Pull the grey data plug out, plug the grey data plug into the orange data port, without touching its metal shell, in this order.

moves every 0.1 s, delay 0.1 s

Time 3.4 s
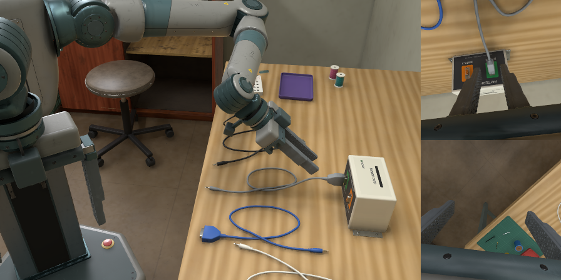C536 R442614350500600500587500549128e358559340 L559665450573568491512500599034e520609540

L523522497
L524522496
L521519497
L516514498
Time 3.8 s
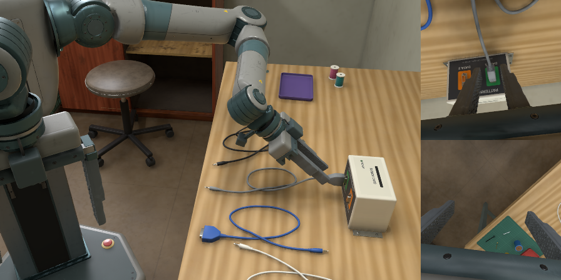C536 R442614350500600500587500549128e358559340 L567673449573568491512500599034e519615539

L509508499
hold
hold
L499499501500500499466
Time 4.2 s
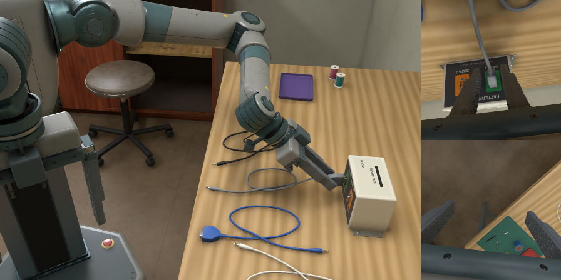C536 R442614350500600500587500549128e358559340 L571676448573568491512500599034e519619538

hold
hold
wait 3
L494499501
L489499502
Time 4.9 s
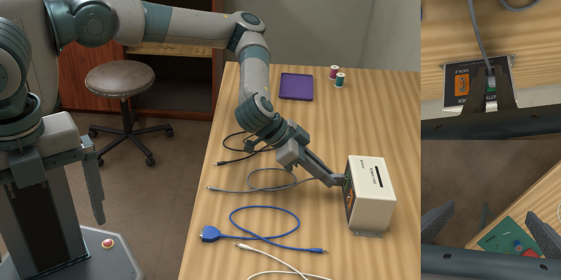C536 R442614350500600500587500549128e358559340 L571676448573567491512500599014e519619538

L482498503
L476498502500501501500
L474494497499506500500
L478490489498511499500
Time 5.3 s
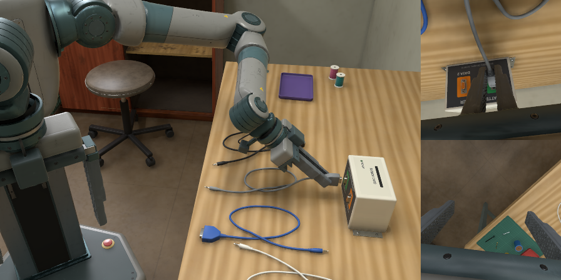C536 R442614350500600500587500549128e358559340 L567677449574567491513500599014e519619539

L478488480498517498500
L476487473498521498500
L476486469497523497500
L475485467497523497500
